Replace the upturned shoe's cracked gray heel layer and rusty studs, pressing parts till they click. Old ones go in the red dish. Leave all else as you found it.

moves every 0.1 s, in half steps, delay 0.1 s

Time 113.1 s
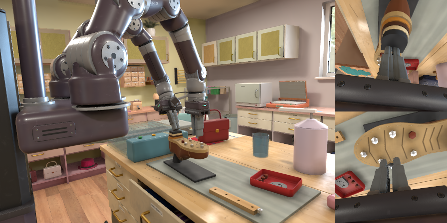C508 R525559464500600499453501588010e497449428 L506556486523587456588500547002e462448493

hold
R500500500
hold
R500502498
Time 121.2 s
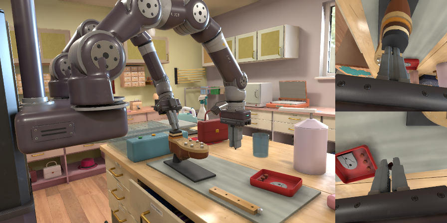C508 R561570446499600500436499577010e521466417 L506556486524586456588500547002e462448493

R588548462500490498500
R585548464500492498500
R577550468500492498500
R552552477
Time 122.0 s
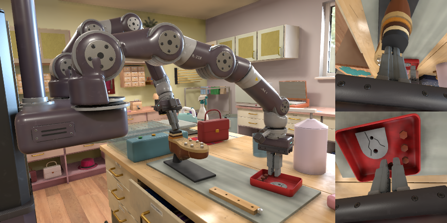C508 R585591435499600500430500571010e532497411 L506556486524587456588500547002e462448493

hold
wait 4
R498500502
hold
hold
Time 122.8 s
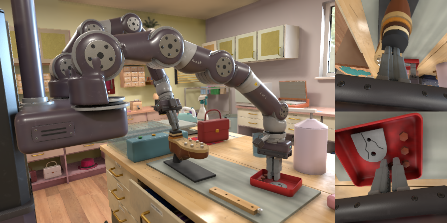C508 R585592435500600500430500571010e532497411 L506556486524586456588500547002e462448493

hold
R500500500500500500510
R500500500500500500506
R500500502
hold
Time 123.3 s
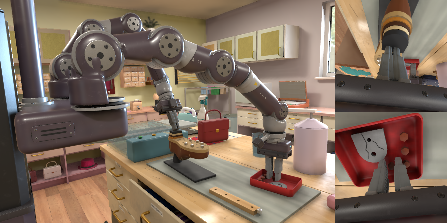C508 R585592435500600500430500571016e532497411 L506556486524586456588500547002e462448493

R500486502 L498512498
R500462502 L498498498
R487454484500496500508 L479484506507500503540
R463466450498490500500 L445472519516500507540
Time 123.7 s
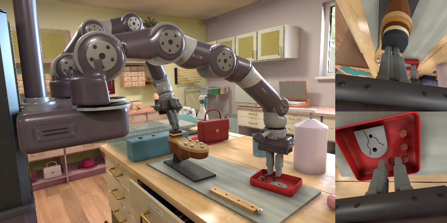C508 R585587434500600500429500570016e532488411 L505555487523588457588500547002e460445492

R448482427500486500500 L414472530523500512540
R444496417500486500500 L403480536528500515540
R446504417498486500500 L402486540530500516540
R449506421498484500500 L402488542530500518540
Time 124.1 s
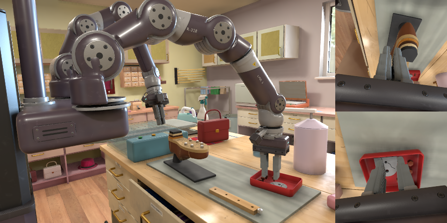C508 R573585417501600500422500562024e530474402 L485550495514596475588499547039e450434490

R447506421498484500500 L402488542530500518540
R447504419498484500500 L404488542528500519540
R447504421500484500500 L417490533524500516516
R450504424500486502500e499478457 L442492524518500511500e489490494
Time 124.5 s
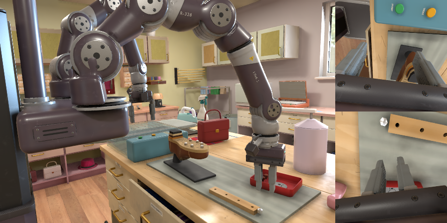C508 R562586399501600500415500552024e528467392 L466548503503600495588500547094e442428488

R459504437498488502500 L466496513511500506500
R473504457498492500500 L487498505
R485502477498496500500
hold
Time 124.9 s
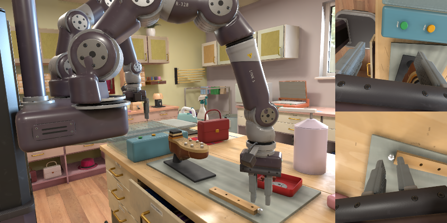C508 R555587389500600500411500546024e527465386 L462547505501600500588499547094e440426487

hold
R498498500
hold
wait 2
R498498498 L496500501
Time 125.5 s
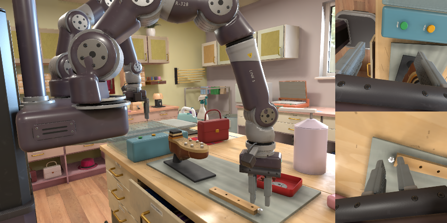C508 R555586389500600500411500546024e527465386 L462547505501600500588500547094e441426487

R497498496
L496500501
hold
R498498500
R498500500500500500497
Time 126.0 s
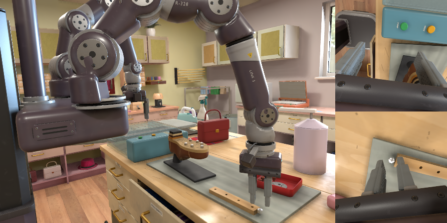C508 R555586389500600500411500546024e527465386 L461548505501600500588500547094e440426487

R498510500
R498520500
R498524500500498500500
R498522500
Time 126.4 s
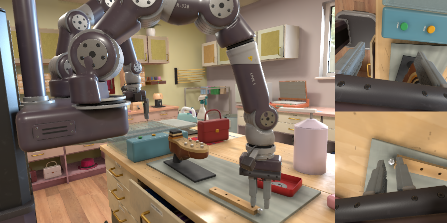C508 R555590389500600500411500546021e529468386 L461548505501600500588500547094e440426487

R498512500
hold
hold
R498498500500500498479
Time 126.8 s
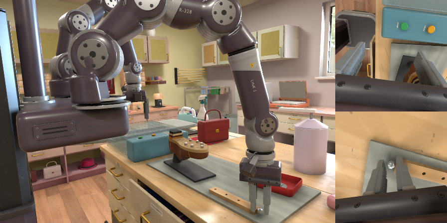C508 R555592389500600500411500545021e529470386 L461548505501600500588500547094e440426487

hold
hold
hold
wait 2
R498484498
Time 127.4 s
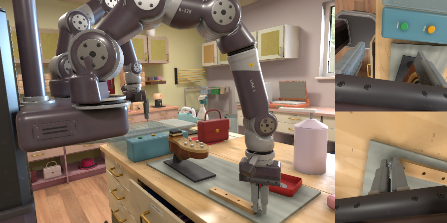C508 R555592389500600500411500545010e529470387 L461548505501600500588500547094e440426488

R496466503
R488450519500504500500
R475438540500510500500
R462440563500514502500
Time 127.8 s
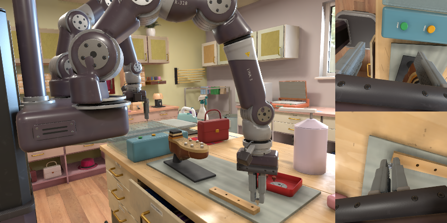C508 R553582393501600499413501549010e525460389 L461548505500600500588500547094e440426487

R451448581502516502500
R448452586502518502500
R449450588502520502500
R447450588502520502500
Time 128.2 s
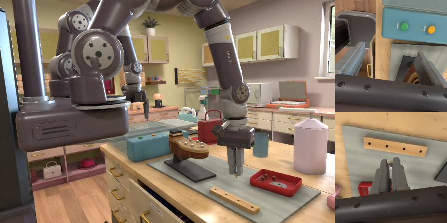C508 R542571412501600499420501560010e515450401 L461548505500600500588500547094e440426488

R447452588502518502500
R447454588500518502500
R447456588500520502500
R445468591503520504500
